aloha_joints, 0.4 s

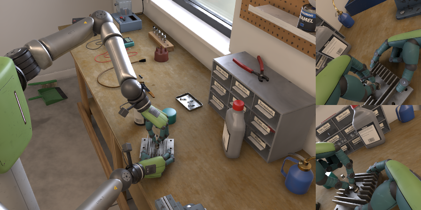R joints 57 20 -86 89 9 -16 128, 538 170 35, -11 91 -40, 99 12 1, 79, tips 15 1 125, 23 95 126, 7 95 125, -10 43 56, -22 42 51. L joints 109 53 -128 116 53 -44 69, 534 212 66, 0 0 -100, -97 22 0, 1, tips 16 -37 124, 23 -53 125, 6 -54 126, -10 -42 56, -21 -41 51. Camera 682 -644 887, -13 79 -60, 99 16 -1
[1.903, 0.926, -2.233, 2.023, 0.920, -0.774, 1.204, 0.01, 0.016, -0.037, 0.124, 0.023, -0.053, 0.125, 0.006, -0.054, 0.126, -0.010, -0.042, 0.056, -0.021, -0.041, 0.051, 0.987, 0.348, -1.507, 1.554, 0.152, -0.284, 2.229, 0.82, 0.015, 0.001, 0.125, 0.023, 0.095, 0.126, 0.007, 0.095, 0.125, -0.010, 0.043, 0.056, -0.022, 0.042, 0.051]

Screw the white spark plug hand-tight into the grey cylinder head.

[1.958, 0.945, -2.316, 1.894, 1.510, -0.469, 0.237, 0.00, 0.014, -0.047, 0.120, 0.022, -0.049, 0.123, 0.006, -0.047, 0.123, -0.010, -0.043, 0.056, -0.021, -0.041, 0.051, 0.990, 0.346, -1.510, 1.551, 0.157, -0.285, 2.230, 0.67, 0.014, 0.012, 0.125, 0.023, 0.089, 0.127, 0.005, 0.091, 0.125, -0.011, 0.043, 0.056, -0.022, 0.042, 0.051]
